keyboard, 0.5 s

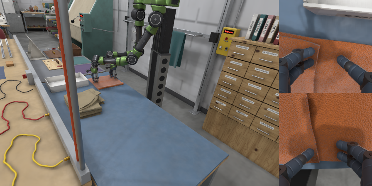R -228 710 1649, 4 100 -5, -61 6 79, 40, tips 0 -30 145, 12 28 147, -12 28 146. L -398 709 1517, 4 100 -5, -61 6 79, 41, tips 0 30 146, 12 -28 147, -12 -28 147. Base. Camera 737, 4 47 88, 100 -8 0

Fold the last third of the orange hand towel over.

R> a23 r24 w34 i2 j1 z5 L> a25 r24 w34 i2 j2 z5
